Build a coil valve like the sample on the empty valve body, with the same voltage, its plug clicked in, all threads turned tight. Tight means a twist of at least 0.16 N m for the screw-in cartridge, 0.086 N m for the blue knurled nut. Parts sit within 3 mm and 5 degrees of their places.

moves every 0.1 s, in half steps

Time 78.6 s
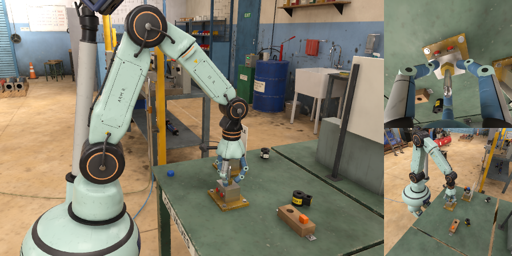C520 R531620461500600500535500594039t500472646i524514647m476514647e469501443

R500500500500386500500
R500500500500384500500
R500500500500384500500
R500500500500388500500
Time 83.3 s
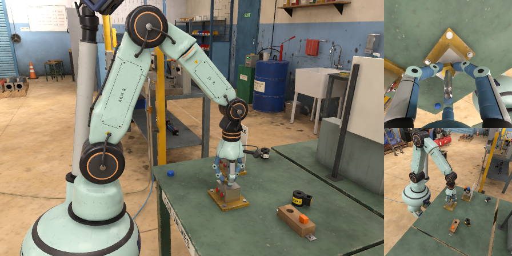C520 R532621461500600500414500450023t500482646i517510646m484510646e469501443

Rt500513494i485491492m516492492
Rt500511495i488493494m513494494
hold
hold
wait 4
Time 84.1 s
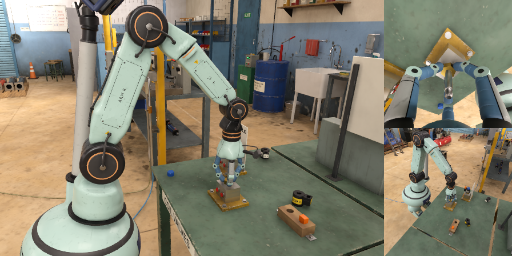C520 R532621461500600500413500451023t500481646i517511646m483510646e469501443

R499498498500504500500t500506497i494496497m507497497
R499498498500502500500t500501500i499500500m501500500
R498498501500480500500t500498500i502501500m498501500
R498498501500452500500t500496500i503502500m497502500
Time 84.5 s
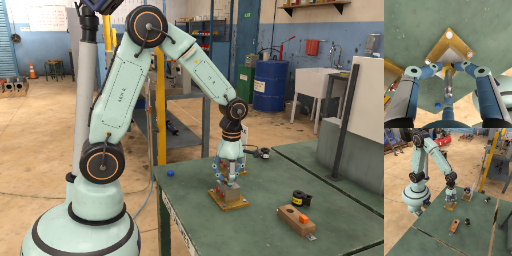C520 R531621461500600500418500443027t500479646i519512646m482511646e469501443

R500498500500420500500t500493500i506503500m494503500
R500500500500396500500t500493500
R500500500502386499500
R500500500502386499500
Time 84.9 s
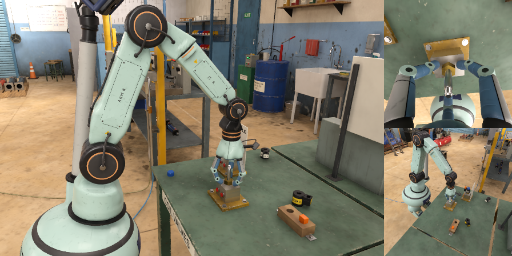C520 R531621461500600501482501402039t500472646i524514646m477514647e469501443

R500500500500384500500m499500500
R500500500500384500500
R500498500500384500500
R500498500500384500500
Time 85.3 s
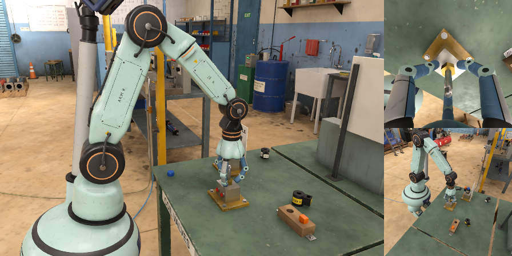C520 R531620461500600500564500423040t500472646i524514646m476514647e469501443

R500500500500384500500
R500500500500384500500
R500500500500384500500
R500500500500384500500
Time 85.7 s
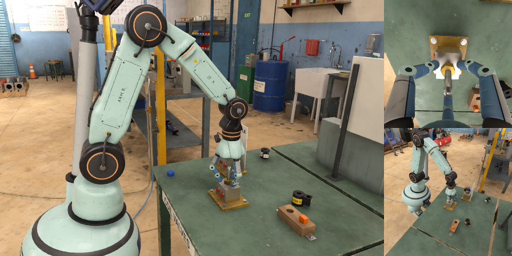C520 R531620461500600500600500500040t500472646i524514646m476514647e469501443

R500500500500384500500
R500500500500384500500
R502500499500384500500
R502500499500384500500
